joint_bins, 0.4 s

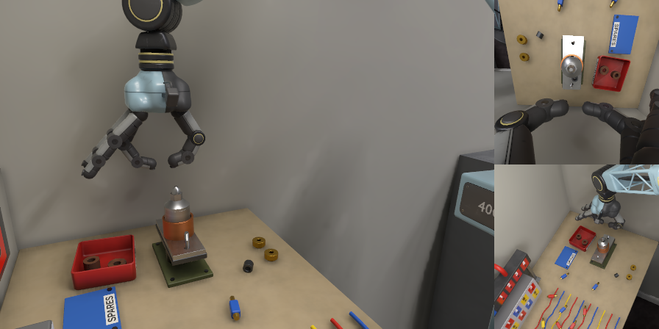R joints 46 32 22 98 -13 52 -28, 655 -328 173, 2 1 -100, 99 16 2, 21, tips 0 -25 158, 30 124 157, 0 19 160, -30 124 158. Torso joints 502. Camera 666 325 368, -25 -92 -29, -97 26 0

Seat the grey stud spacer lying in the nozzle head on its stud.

134 141 133 126 119 120 92 32 128 130 128 128 128 128 128 128 128 128 128 128 128
